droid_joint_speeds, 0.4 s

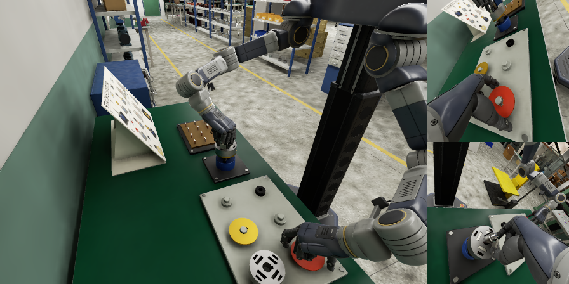R joints 3 74 -76 45 106 -91 -95, 493 37 113, 0 1 -100, -71 70 1, 10, tips 15 29 124, 15 63 125, 7 44 66, -10 42 58, -22 41 53. L joints 82 47 -66 69 79 -85 -80, 426 426 19, 0 0 -100, -55 84 0, 92, tips 15 7 125, 24 -100 126, 6 -100 125, -10 -40 66, -22 -39 60. Torso joints 605. Base. Camera 745 612 564, -28 -77 -58, -94 35 -1

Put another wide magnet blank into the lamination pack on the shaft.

[-0.01, 0.00, 0.00, -0.01, 0.00, 0.00, -0.01, 0.84, 0.000, -0.018, 0.003, 0.000, 0.018, 0.003, 0.001, -0.001, -0.004, 0.000, 0.004, -0.007, -0.001, 0.002, -0.005, 0.00, 0.00, 0.00, 0.00, 0.00, 0.00, 0.00, 0.05, 0.000, 0.000, 0.000, 0.000, 0.000, 0.000, 0.000, 0.000, 0.000, 0.000, 0.000, 0.000, 0.000, 0.000, 0.000, 0.000, 0.000, 0.000, 0.000]
